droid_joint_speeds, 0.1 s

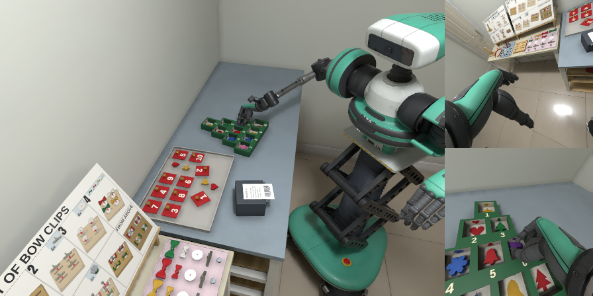R joints -44 54 30 124 13 -69 119, 361 -523 34, 43 2 -90, 5 -100 1, 6, tips 16 31 125, 16 61 126, 6 44 67, -10 41 60, -21 40 54. L joints 92 107 -51 129 98 -81 25, 364 380 360, -1 0 -100, -100 1 1, 96, tips 15 12 123, 21 -106 124, 4 -106 125, -13 -107 122, -28 -104 102. Torso joints 230. Base. Camera 982 585 928, -32 -69 -64, -91 42 0

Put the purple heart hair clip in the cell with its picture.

[-0.01, -0.01, 0.04, 0.03, 0.02, -0.02, -0.02, 1.00, 0.000, 0.000, 0.000, 0.000, 0.000, 0.000, 0.000, 0.000, 0.000, 0.000, 0.000, 0.000, 0.000, 0.000, 0.000, 0.00, 0.01, 0.00, 0.00, 0.01, 0.01, -0.01, 0.00, 0.000, 0.000, 0.000, 0.000, 0.000, 0.000, 0.000, 0.000, 0.000, 0.000, 0.000, 0.000, 0.000, 0.000, 0.000, 0.000, 0.000, 0.000, 0.00]
